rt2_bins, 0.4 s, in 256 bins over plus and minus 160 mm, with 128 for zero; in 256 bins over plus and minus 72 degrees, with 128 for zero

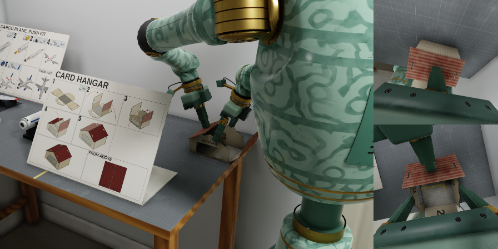R 409 98 899, 25 24 -94, 69 -72 1, 110. L 461 144 904, -30 -28 -91, 69 -73 0, 0. Base. Camera -691 570 1460, 87 -27 -41, -28 -96 3

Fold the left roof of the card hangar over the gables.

0 124 124 129 128 129 124 0 128 128 128 128 128 128 255 128 128 128
